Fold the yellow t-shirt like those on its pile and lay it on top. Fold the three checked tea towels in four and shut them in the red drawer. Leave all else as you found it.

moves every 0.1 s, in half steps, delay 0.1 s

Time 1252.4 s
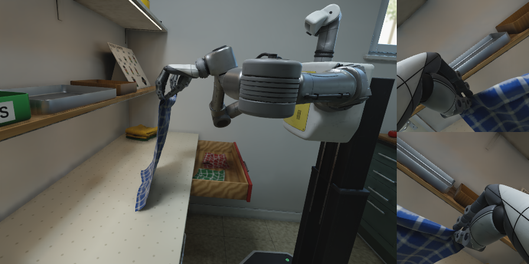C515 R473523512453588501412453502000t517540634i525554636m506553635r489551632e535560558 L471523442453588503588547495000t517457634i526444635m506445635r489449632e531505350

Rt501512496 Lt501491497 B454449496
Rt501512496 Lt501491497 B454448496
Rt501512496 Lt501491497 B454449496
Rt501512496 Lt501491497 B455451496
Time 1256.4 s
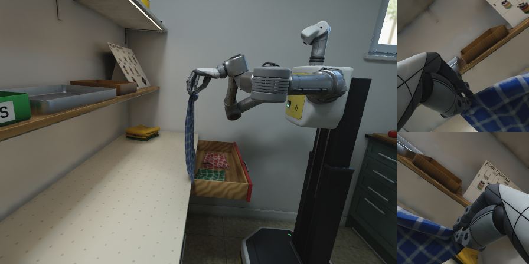C515 R495523571453588502412453504000t517540634i525554636m506553635r489551632e562560618 L491523501454588504588547492000t517457634i526444635m506445635r489449632e552505409

Rt501512496 Lt501491497
Rt501512496 Lt501491497
Rt501512496 Lt501491497
Rt501512496 Lt501491497
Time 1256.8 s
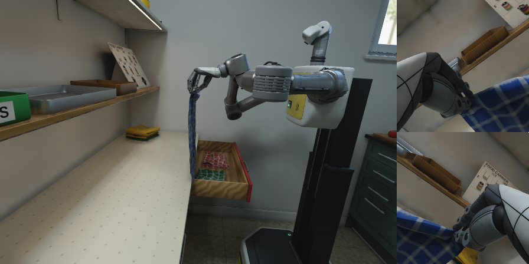C515 R496522571453588502412453504000t517540634i525554636m506553635r489551632e561560618 L492522501453588504588547492000t517457634i526444635m506445635r489449632e551505409

Rt501512496 Lt501491497
Rt501512496 Lt501491497
Rt501512496 Lt501491497
Rt501512496 Lt501491497
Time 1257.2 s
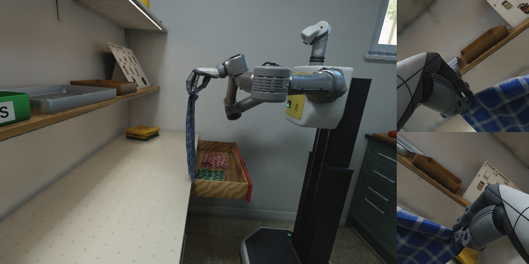C515 R495523571453588502412453504000t517540634i525554636m506553635r489551632e561560618 L492523501453588504588547492000t517457634i526444635m506445635r489449632e551505409

Rt501512496 Lt501491497
Rt501512496 Lt501491497
R498498501t501512496 L498500501t501491497
R492498501t501512496 L492498501t501491497
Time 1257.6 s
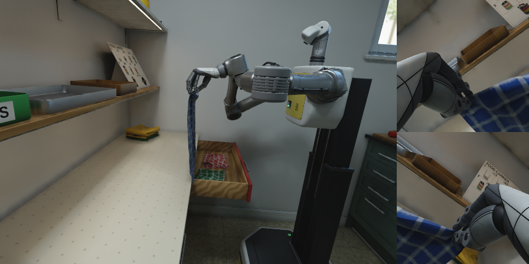C515 R495523571453588502412453504000t517540634i525554636m506553635r489551632e561560618 L491523501453588504588547492000t517457634i526444635m506445635r489449632e551505409

R481498502t501512496 L483498501t501491497
R472500502t501512496 L476498500500498500500t501491497
R465502501t501512496 L470500501t501491497
R463504501t501512496 L466502502500498500500t501491497
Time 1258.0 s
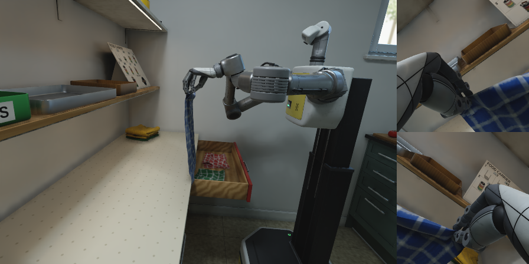C515 R490523571453588503412453504000t517540634i525554636m506553635r489551632e561559618 L487523501454589504588547493000t517457634i526444635m506445635r489449632e550505410

R463504501t501512496 L466504502t501491497
R464504503t501512496 L466504502501498502500t501491497
R464504503t501512496 L466504502t501491497e491502513
R465504501t501512496 L468506502501498502500t501491497
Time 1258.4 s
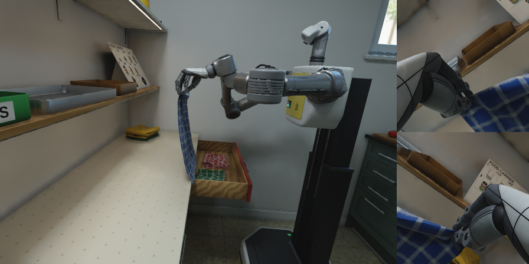C515 R481524572453588502412453504000t517540634i525554636m506553635r489551632e560558617 L478524501454589503588547494000t517457634i526444635m506445635r489449632e549507413

R465506501498502501500t501512496 L468506502500498500500t501491497
R466508502500502500500t501512496 L465508501t501491497
R466510502500500500500t501512496 L465510501t501491497
R466514502499500498500t501512496 L468514502499500498500t501491497
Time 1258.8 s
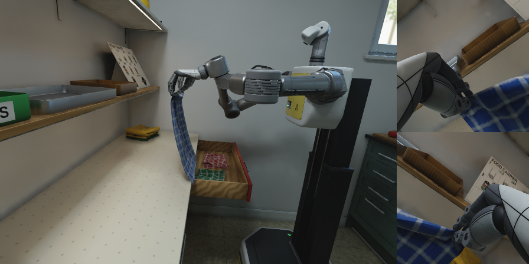C515 R473526572454589503411454505000t517540634i525554636m506553635r489551632e558557616 L470526501454589503589546495000t517457634i526444635m506445635r489449632e547507415

R466516502t501512496 L468516502t501491497
R466518502500500500500t501512496e498494501 L466516502t501491497
R470518501500500500500t501512496 L468518502502500499500t501491497
R475518503t501512496 L473518503t501491497
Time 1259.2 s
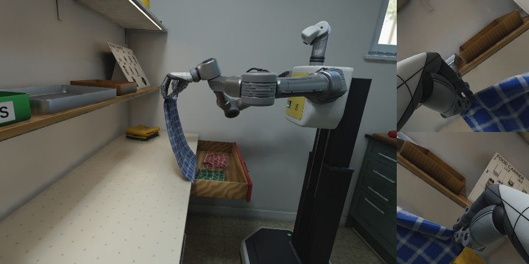C515 R465530572456590503411455505000t517540634i525554636m506553635r489551632e557556615 L462530501455589502589545495000t517457634i526444635m506445635r489449632e545509418

R481514502499500498500t501512496 L480514500500500500500t501491497
R487510501t501512496 L487510500t501491497
R494504501t501512496 L494506501500500500500t501491497
R498502501t501512496 Lt501491497
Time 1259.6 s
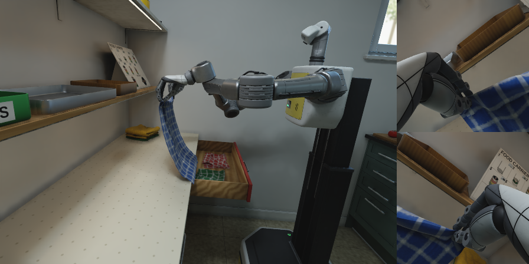C515 R461534572457590503410457505000t517540634i525554636m506553635r489551632e557555614 L458534502456590502590544495000t517457634i526444635m506445635r489449632e544511420

Rt501512496 Lt501491497
Rt501512496 Lt501491497
Rt501512496 Lt501491497
Rt501512496 Lt501491497
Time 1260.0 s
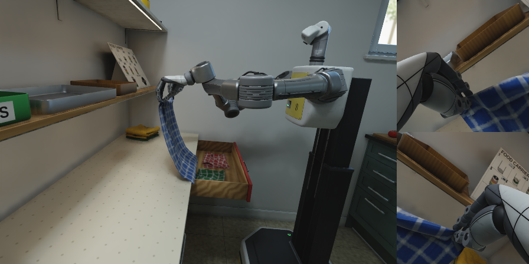C515 R460534572456590502410456505000t517540634i525554636m506553635r489551632e557555614 L458534502456590503590544495000t517457634i526444635m506445635r489449632e544512420

Rt501512496 Lt501491497
Rt501512496 Lt501491497
Rt501512496 Lt501491497
Rt501512496 Lt501491497
R500500500t501512496 L498500501t501491497
R491502500t501512496 L489502501t501491497
R481506498t501512496 L480506500t501491497e495498509
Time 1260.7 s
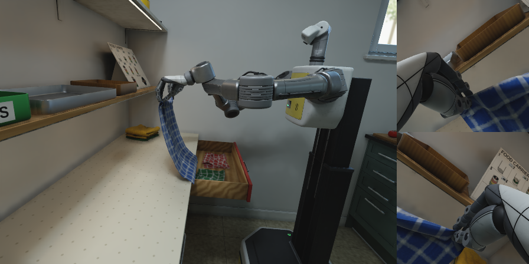C515 R460534572456590502410456505000t517540634i525554636m506553635r489551632e557555614 L457534502456590503590544495000t517457634i526444635m506445635r489449632e544512420

R472510497t501512496 L472510497499500498500t501491497
R468514497500498500500t501512496 L468514497t501491497
R464516499t501512496 L464516499t501491497
R464518499500500500500t501512496 L464518499500500500500t501491497
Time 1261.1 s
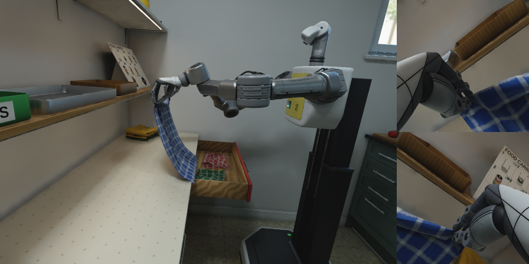C515 R454537572457590502410457505000t517540634i525554636m506553635r489551632e555554612 L451537501457590502590543495000t517457634i526444635m506445635r489449632e543512423

R464520499499500498500t501512496 L463518497t501491497
R462520500t501512496 L462520498502500499500t501491497
R461520500500500500500t501512496 L462522500t501491497
R462522500t501512496 L462522500499500498500t501491497
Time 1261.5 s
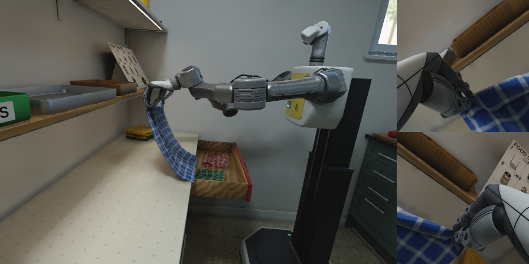C515 R445541571458591502409458505000t517540634i525554636m506553635r489551632e553552609 L442541501458591502591542495000t517457634i526444635m506445635r489449632e541514427

R467524500500500500500t501512496 L467524500t501491497e489506529
R474526501t501512496 L473526499500500500500t501491497
R479528498499500498500t501512496 L480528500500500500500t501491497
R484532499t501512496 L484530499501500497500t501491497
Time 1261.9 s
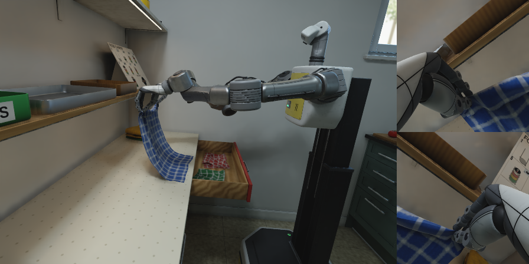C515 R437547571459591502409459505000t517540634i525554636m506553635r489551632e552551606 L434547501460592502591540494000t517457634i526444635m506445635r489449632e539516432

R484532499501500497500t501512496 L484532499501500497500t501491497
R485536500500500496500t501512496 L486536498499498498500t501491497
R487538500t501512496 L487540500499500498500t501491497
R491542500499500498500t501512496 L489542501500500496500t501491497
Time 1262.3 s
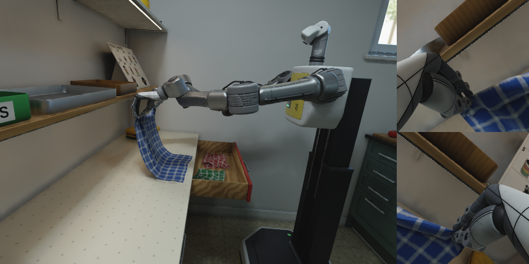C515 R433555571462593502408462504000t517540634i525554636m506553635r489551632e551551603 L430555500462592502592538495000t517457634i526444635m506445635r489449632e538520436

R493544499499500498500t501512496 L493544499t501491497
R493542499499500498500t501512496 L496542500499500498500t501491497e496518524
R496540500501500497500t501512496 L497540497499500498500t501491497
R500532500501500497500t501512496 L499530498t501491497
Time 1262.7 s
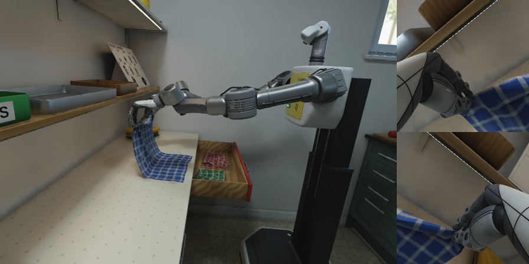C515 R430565570464593502407464505000t517540634i525554636m506553635r489551632e551552601 L428565500465594502593535495000t517457634i526444635m506445635r489449632e538524439

R502524499t501512496e498498495 L503524501499500498500t501491497
R504512498t501512496 L503512501t501491497
Rt501512496 Lt501491497
R503498501t501512496 Lt501491497
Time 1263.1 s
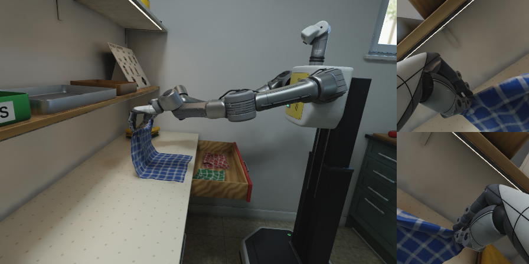C515 R430571570465594502406465505000t517540634i525554636m506553635r489551632e552553600 L427571500466594501594534495000t517457634i526444635m506445635r489449632e538527441

R503498501t501512496 Lt501491497
Rt501512496 Lt501491497
Rt501512496 Lt501491497
Rt501512496 Lt501491497
Rt501512496 Lt501491497
Rt501512496 Lt501491497
Rt501512496 Lt501491497
Rt501512496 Lt501491497
R504498500499500498500t501512496 L502500499t501491497
R505506498499502498500t501512496 L497506499502502499500t501491497
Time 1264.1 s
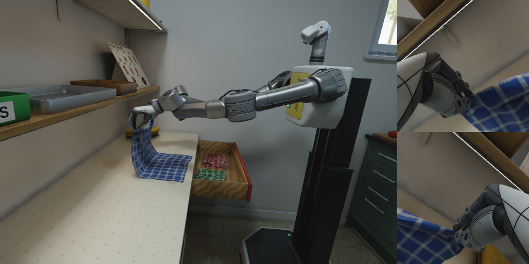C515 R430571570465594502406465505000t517540634i525554636m506553635r489551632e552553600 L427571500466594501594534495000t517457634i526444635m506445635r489449632e538527441

R505514498499504498500t501512496 L493514499501502497500t501491497
R510524498500504496500t501512496 L488524499501502497500t501491497
R516530497499504494500t501512496 L488530499500504496500t501491497
R523532496499504492500t501512496 L498530496499504494500t501491497
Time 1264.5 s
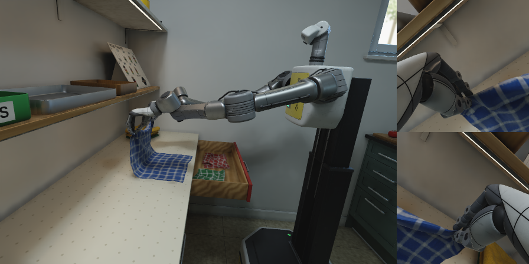C515 R431574570467594502406467507000t517540634i525554636m506553635r489551632e552554599 L425575500467595503594533494000t517457634i526444635m506445635r489449632e538528443

R527528497499504492500t501512496 L510526498500502491500t501491497
R531524497499502489500t501512496 L523524496500502491500t501491497
R538522496499500489500t501512496 L536524497498500490500t501491497
R542522496499500489500t501512496 L544522495499500489500t501491497e503500483
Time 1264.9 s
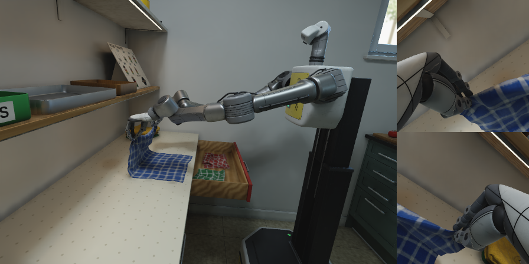C515 R436581569474596502404474509000t517540634i525554636m506553635r489551632e555558599 L426581499473596503596527491000t517457634i526444635m506445635r489449632e538529444

R542520496499500487500t501512496 L547520496499500489500t501491497
R540522497499500487500t501512496 L544520495499500487500t501491497
R538522496499500489500t501512496 L540524497499500487500t501491497
R537526499499500489500t501512496 L539526498499500489500t501491497
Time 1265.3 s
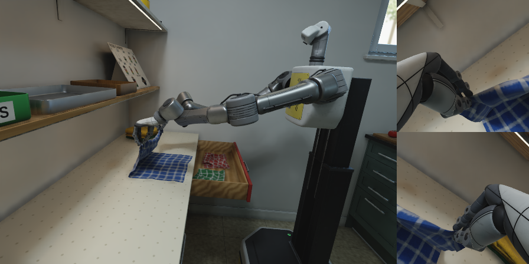C515 R445586568482598502402482509000t517540634i525554636m506553635r489551632e558563600 L436587498481598502598519491000t517457634i526444635m506445635r489449632e540530439

R536526497499500489500t501512496 L537526499499500489500t501491497
R536526497499500489500t501512496 L536526497498500490500t501491497
R536526497498500490500t501512496e510510507 L535526495498500490500t501491497
R535526495498498490500t501512496 L533526496499500489500t501491497
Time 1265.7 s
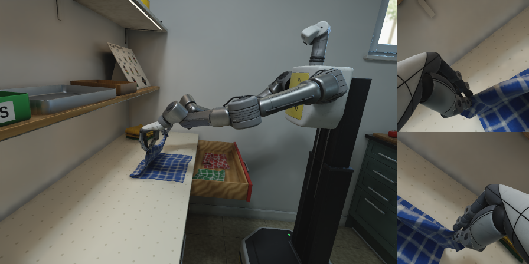C515 R453593568489599501401489510000t517540634i525554636m506553635r489551632e562567601 L444593498488599502599512491000t517457634i526444635m506445635r489449632e541532435

R536528497499500489500t501512496 L534526498499500489500t501491497
R536528497499500489500t501512496 L534528498499500489500t501491497
R536528497499500489500t501512496 L534528498499500489500t501491497e502502499
R533526496499500487500t501512496 L535526495499500487500t501491497
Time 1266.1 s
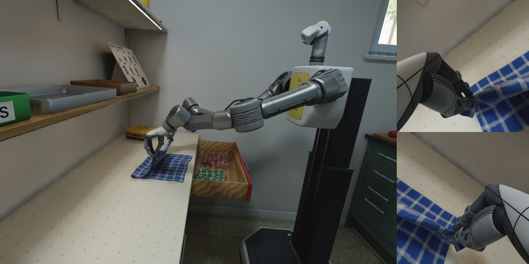C515 R461599567496600500401496510000t517540634i525554636m506553635r489551632e565571603 L451599497496600501600504491000t517457634i526444635m506445635r489449632e543534433

R533528496499500487500t501512496 L535526495499502487500t501491497
R535528495498500486500t501512496 L533528496499502487500t501491497
R535526495498500486500t501512496 L534528498498500486500t501491497
R533526496498500486500t501512496 L534526498498500486500t501491497
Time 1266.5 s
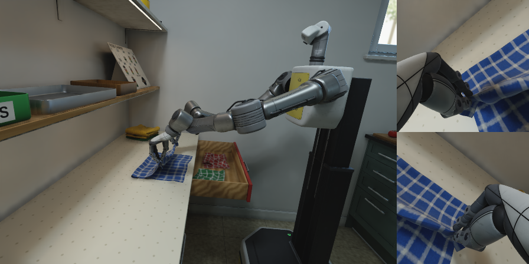C515 R468606566506600499401506510000t517540634i525554636m506553635r489551632e568573603 L458606496505600500599495491000t517457634i526444635m506445635r489449632e544534431

R534526498500500485500t501512496 L534526498498500486500t501491497
R532524498500500487500t501512496 L530524497498500486500t501491497
R527520497499500489500t501512496 L527520497499500487500t501491497
R522516499498500490500t501512496 L521514497500500491500t501491497
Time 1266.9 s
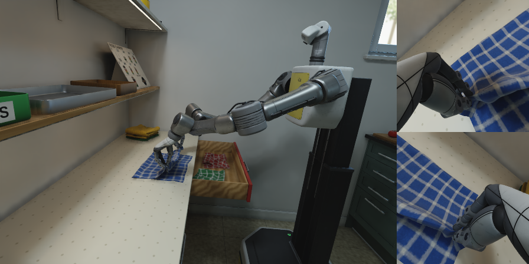C515 R475612565516599499402516509000t517540634i525554636m506553635r489551632e570576602 L465612495516599499598484491000t517457634i526444635m506445635r489449632e544535431

R515510500499500492500t501512496 L514510498499500494500t501491497
R509504500t501512496 L509504500t501491497
R504500500t501512496 L504500500t501491497
Rt501512496 Lt501491497
